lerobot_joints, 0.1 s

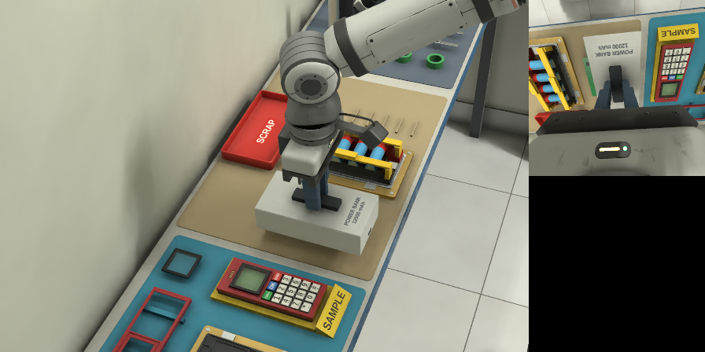R joints -20 33 82 0 65 25, 623 199 87, -1 -1 -100, 9 100 -1, 19. Torso joints 353. Camera 387 948 896, 28 -66 -70, -95 -32 -7
{"j1.pos": -19.5, "j2.pos": 33.1, "j3.pos": 82.4, "j4.pos": -0.3, "j5.pos": 65.3, "j6.pos": 24.7, "grip.pos": 17, "t1.pos": 353.0}

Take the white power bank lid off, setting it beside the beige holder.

{"j1.pos": -21.7, "j2.pos": 35.7, "j3.pos": 81.9, "j4.pos": 0.0, "j5.pos": 63.0, "j6.pos": 26.7, "grip.pos": 0, "t1.pos": 353.0}
